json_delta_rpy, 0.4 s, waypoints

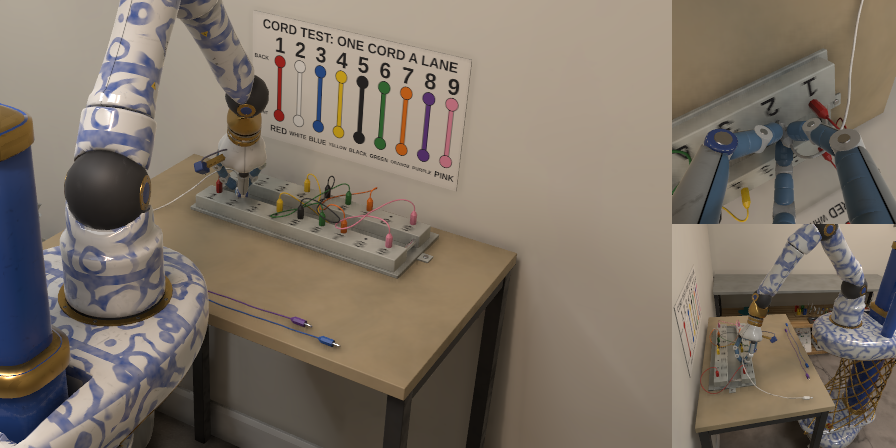R 563 114 61, 32 27 -91, 71 56 42, 7, tips 0 -10 144, 11 6 144, -10 6 144. Base. Camera -867 -802 940, 78 39 -49, 47 -88 5

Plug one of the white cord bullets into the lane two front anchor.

{"arm": {"position": {"x": 0.3, "y": -0.2, "z": -16.1}, "rotation": {"roll": 0.0, "pitch": 0.1, "yaw": 0.0}, "grip": 0.04, "thumb": {"thumb_x": 0.0, "thumb_y": 8.4, "thumb_z": -4.2}, "index": {"index_x": -26.1, "index_y": -7.6, "index_z": -17.0}, "middle": {"middle_x": 25.9, "middle_y": -9.4, "middle_z": -18.0}}, "base": {"forward": 0.0, "left": -0.1, "turn_left": 0.0}}
